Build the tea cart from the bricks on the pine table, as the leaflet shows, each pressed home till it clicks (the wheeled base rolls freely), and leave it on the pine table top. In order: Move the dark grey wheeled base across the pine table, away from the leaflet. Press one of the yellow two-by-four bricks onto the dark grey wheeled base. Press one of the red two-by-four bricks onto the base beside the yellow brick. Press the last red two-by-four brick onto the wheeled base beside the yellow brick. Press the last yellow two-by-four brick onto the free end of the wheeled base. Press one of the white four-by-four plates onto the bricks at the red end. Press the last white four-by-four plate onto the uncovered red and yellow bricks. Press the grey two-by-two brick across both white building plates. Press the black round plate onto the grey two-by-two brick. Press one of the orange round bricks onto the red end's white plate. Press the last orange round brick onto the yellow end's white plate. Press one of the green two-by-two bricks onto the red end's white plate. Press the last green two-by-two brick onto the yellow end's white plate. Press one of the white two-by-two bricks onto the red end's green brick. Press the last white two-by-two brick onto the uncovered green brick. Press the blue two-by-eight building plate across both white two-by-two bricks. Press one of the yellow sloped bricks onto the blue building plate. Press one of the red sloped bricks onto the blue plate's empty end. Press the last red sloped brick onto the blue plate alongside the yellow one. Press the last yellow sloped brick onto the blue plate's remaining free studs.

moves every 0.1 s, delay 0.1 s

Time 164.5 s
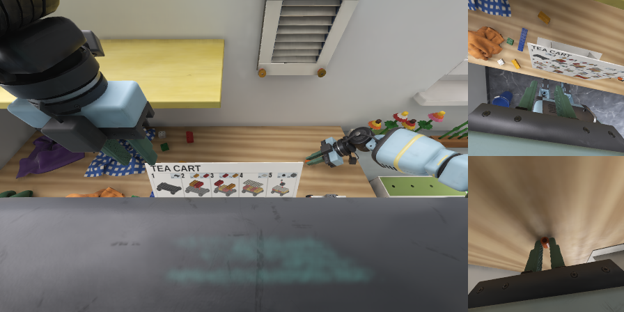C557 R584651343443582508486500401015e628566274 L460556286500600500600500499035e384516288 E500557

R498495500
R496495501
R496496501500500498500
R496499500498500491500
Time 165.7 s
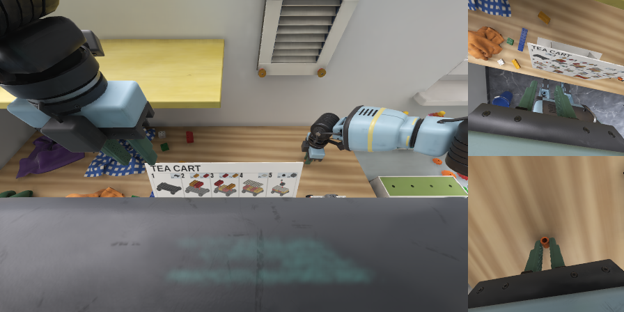C557 R584650343516599497486500401015e616554291 L460556286500600500600500499035e384516288 E500557

R501498500496500468500
R501498499496500467500
R501497500496500468500e449523516
R500497500496500471500
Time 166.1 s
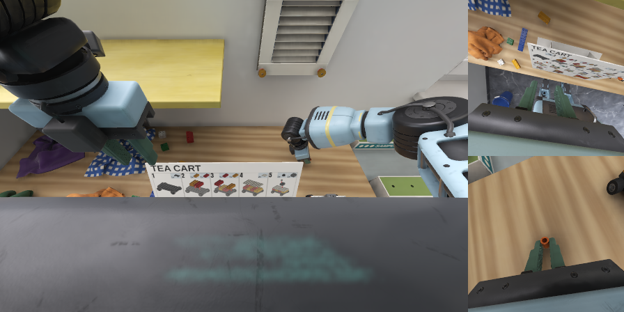C557 R584649344560580492486500401015e595556303 L460557287500600500600500499035e384516288 E500557

R500497499496500475500
R500500499497500483500
R500505499
R501509500
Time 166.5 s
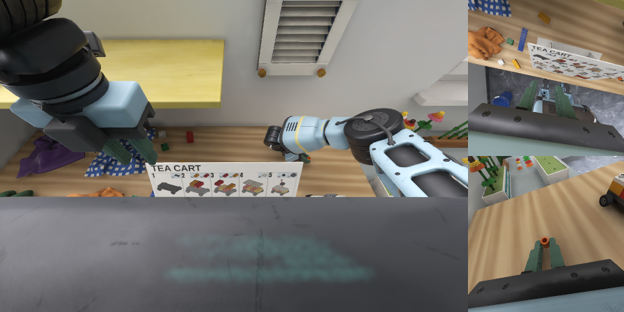C557 R584649344581557488486500401015e578566306 L460557287500600500600500499035e384516288 E500557

R501509500
R500507500
hold
hold
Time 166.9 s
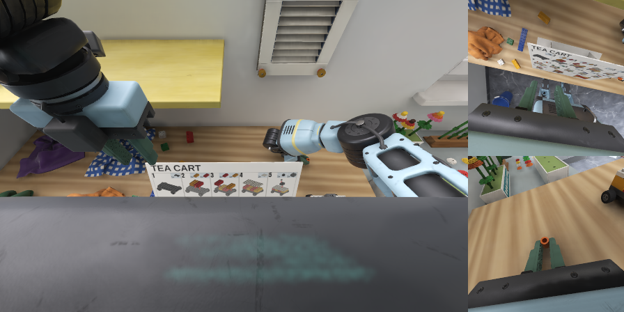C557 R585652344581557488486500401015e576568306 L460557287500600500600500499035e384516288 E500557

hold
R500500500500500500500
hold
hold
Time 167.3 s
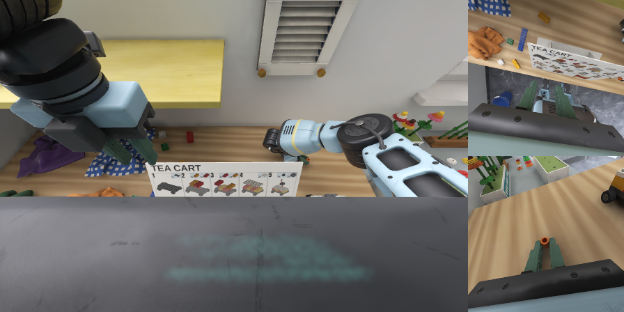C557 R585652344582557488486500401015e575569306 L460557287500600500600500499035e384516288 E500557

hold
R500500500500500500513
hold
hold
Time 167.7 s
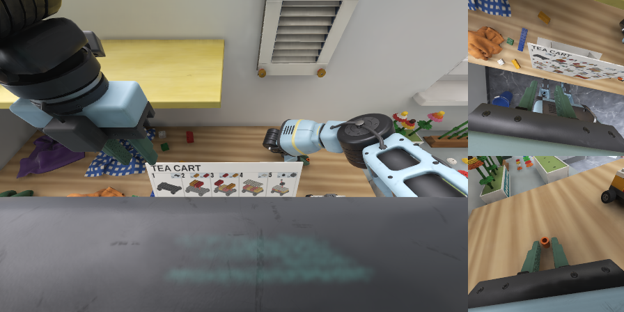C557 R585652344582557488486500401028e576568306 L460557287500600500600500499035e384516288 E500557

hold
hold
R500499500
R500497500
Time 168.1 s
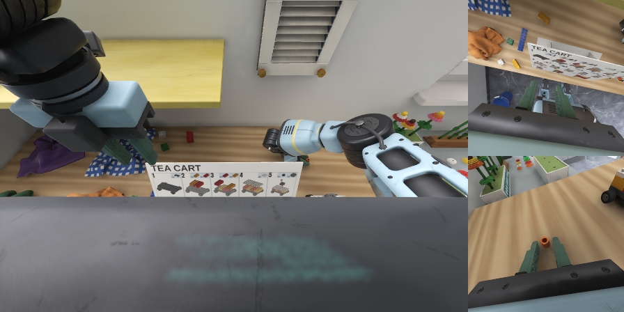C557 R585652344582557488486500401028e575569306 L460557287500600500600500499035e384516288 E500557

R502494500500500502500
R505492499501500505500
R506493499502500515500
R505495499503500526500
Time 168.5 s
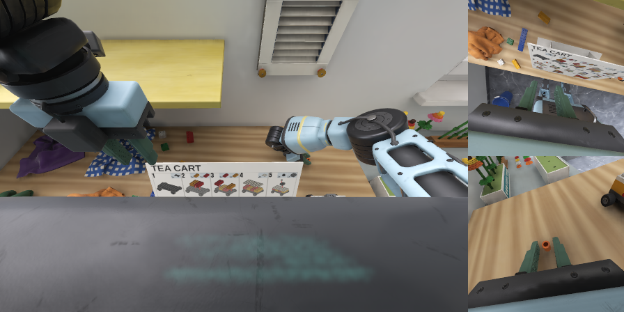C557 R586649343578561489486500401028e579565306 L460557287500600500600500499035e384516288 E500557

R505496499504500532500
R503496498505501534500
R502495499505501535500
R501494500504500535500
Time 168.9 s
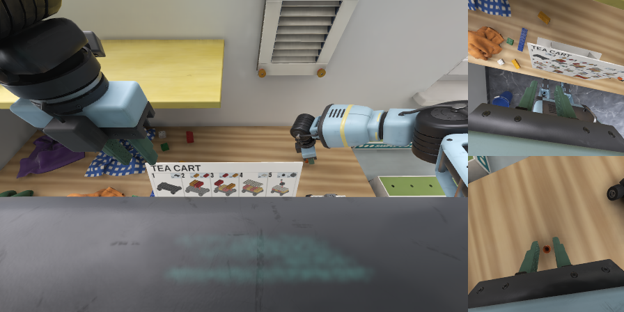C557 R587647343542591494486500401028e603555300 L460557287500600500600500499035e384516288 E500557

R501495501504500531500
R500497500504500525500
R499499500502500515500
hold
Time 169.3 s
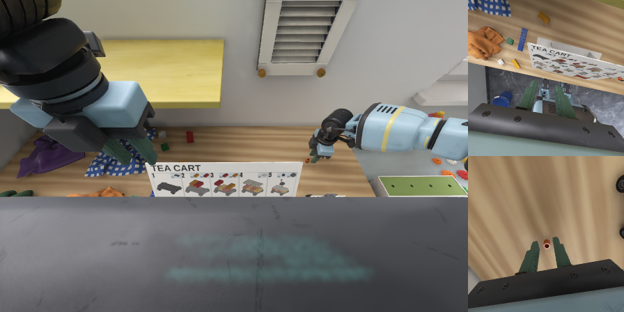C557 R588645343502600500486500401028e621553287 L460557287500600500600500499035e384516288 E500557

hold
R500500500500500500500
hold
hold
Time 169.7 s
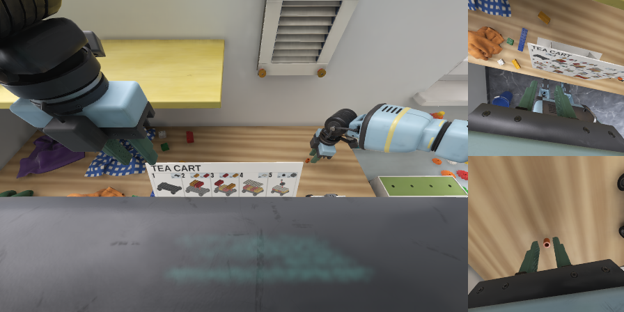C557 R587645343500600500486500401028e623553285 L460557287500600500600500499035e384516288 E500557

hold
hold
R498500500501500506500
R496500500502500514500
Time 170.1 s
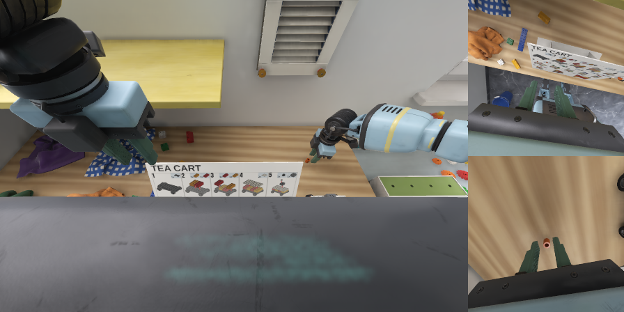C557 R587645343499600500486500401028e623553285 L460557287500600500600500499035e384516288 E500557

R496499500502500520500
R495497501503500523500
R494496501504500525500
R494495501504500524500
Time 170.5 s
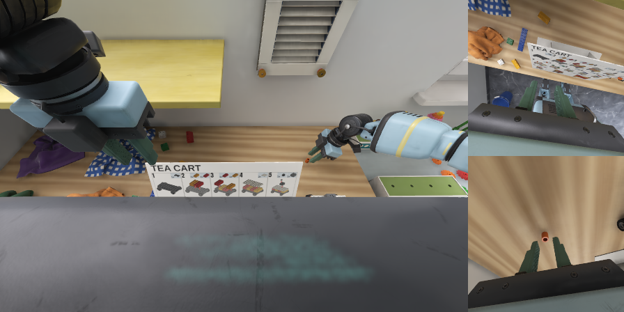C557 R585644343470595504486500401028e628556279 L460557287500600500600500499035e384516288 E500557

R495496501503500521500
R496497501502500517500
R498498500501500510500
hold
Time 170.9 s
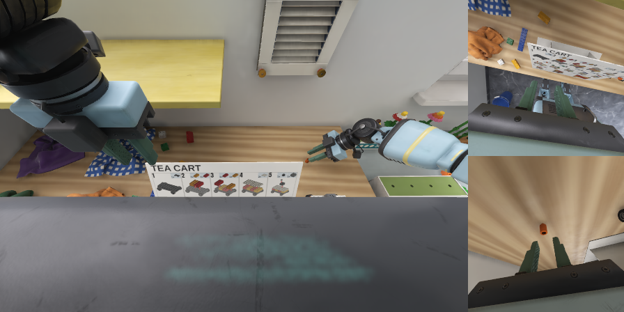C557 R583643344444582508486500401028e630562273 L460557287500600500600500499035e384516288 E500557

R500500500
hold
hold
hold
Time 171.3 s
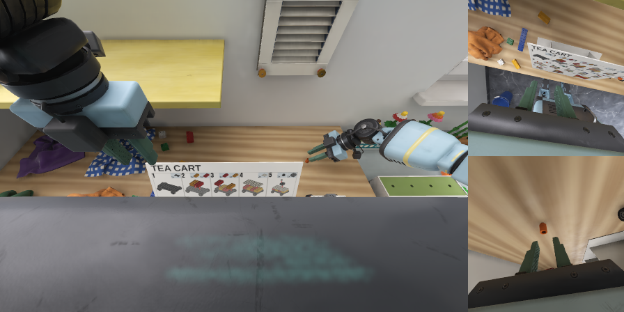C557 R583642344443582508486500401028e630562273 L460557287500600500600500499035e384516288 E500557

hold
R499509500
R499518500
R499519500
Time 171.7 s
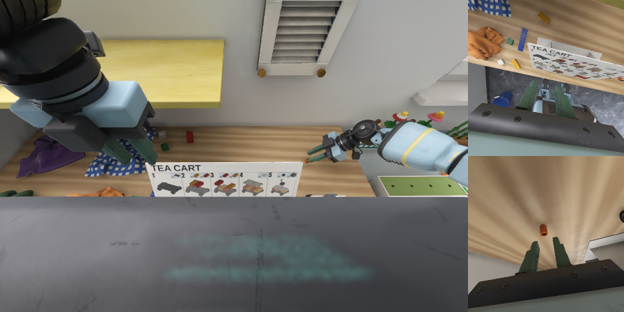C557 R583644344443582508486500401028e630563273 L460557287500600500600500499035e384516288 E500557

R500514500
R500510500
R500507499
R500503500
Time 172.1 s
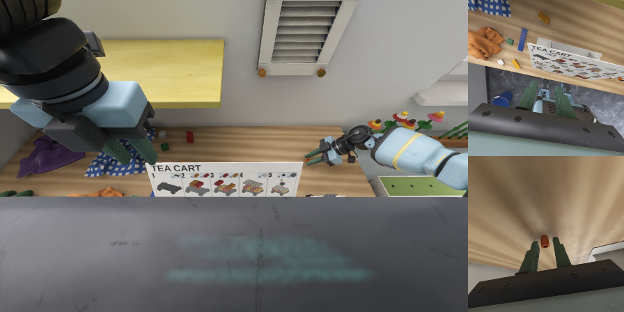C557 R583650344443582508486500401028e628567274 L460557287500600500600500499035e384516288 E500557

hold
hold
hold
R500500500500500500472
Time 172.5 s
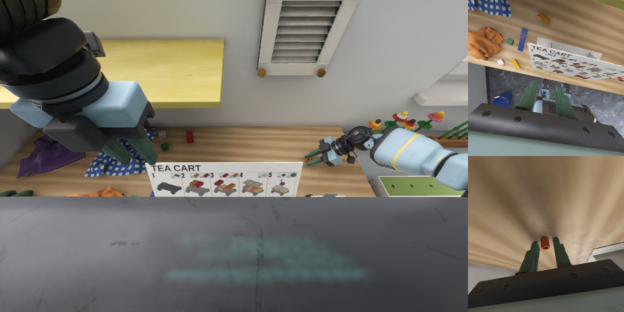C557 R583651344443582508486500401028e628567274 L460557287500600500600500499035e384516288 E500557

hold
hold
hold
hold
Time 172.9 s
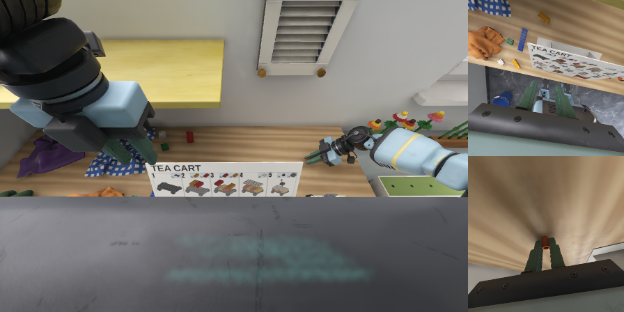C557 R583651344443582508486500401015e628567274 L460557287500600500600500499035e384516288 E500557

hold
R500499500
hold
R500498500
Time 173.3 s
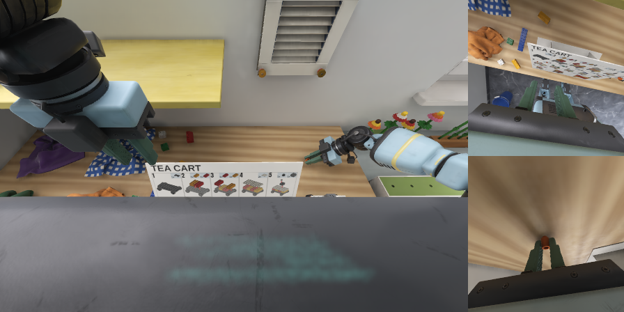C557 R583651344443582508486500401015e628567274 L460557287500600500600500499035e384516288 E500557

R500498500e501495501
R500498500
R500498500
R500498500
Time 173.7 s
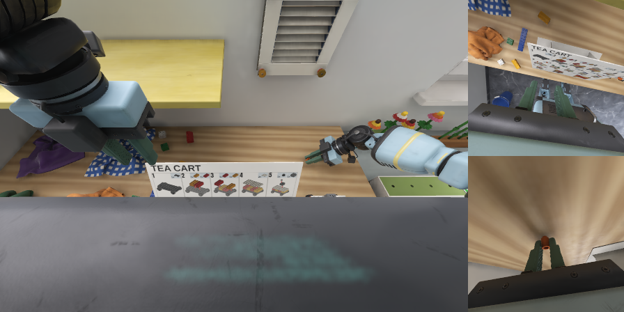C557 R583650344443582508486500401015e628566275 L460557287500600500600500499035e384516288 E500557

R500498500
R499498500
R500498500
R500498500
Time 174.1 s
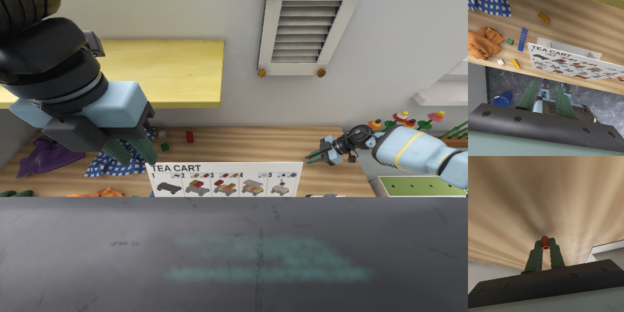C557 R583649344443582508486500401015e628565274 L460557287500600500600500499035e384516288 E500557

R500498500
hold
R500499500
R500498501
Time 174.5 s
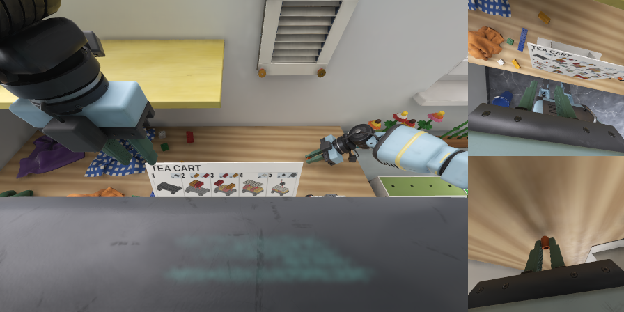C557 R583649344443582508486500401015e628565274 L460557287500600500600500499035e384516288 E500557

R499498501
R499499501
R499500501
R500501501500500496500
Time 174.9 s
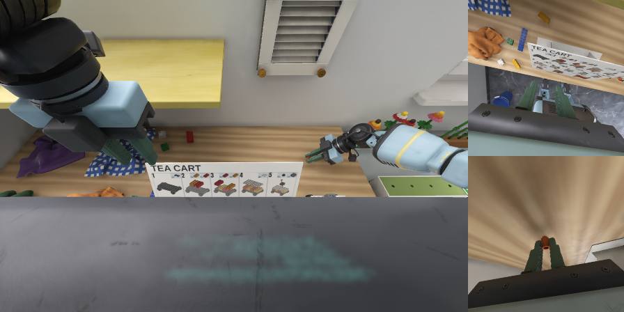C557 R583648344443582508486500401015e628565274 L460557287500600500600500499035e384516288 E500557

R501503501499500488500
R503504500497500479500
R505505499495500472500
R507504499495500468500
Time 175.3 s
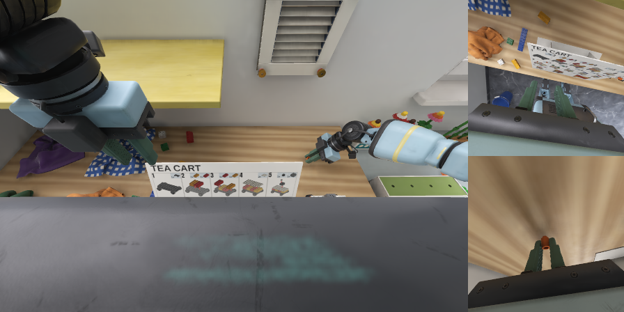C557 R583649344462592505486500401015e627561277 L460557287500600500600500499035e384516288 E500557

R508503500496500466500
R508502500496500466500
R508501500495500465500e464491533
R509500499495500465500e458496533
